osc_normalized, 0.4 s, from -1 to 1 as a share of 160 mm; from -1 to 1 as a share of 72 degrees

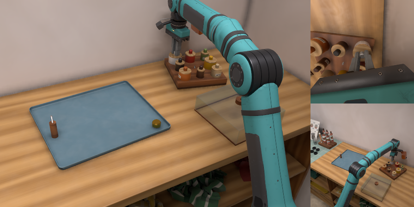R 925 166 81, 1 0 -100, 90 43 0, 15. Base. Camera -353 460 748, 80 -13 -59, -13 -99 4

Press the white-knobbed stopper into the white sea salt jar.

[0.007, 0.003, 0.079, 0.001, 0.001, 0.000, 0.50, 0.000, 0.000, 0.000]
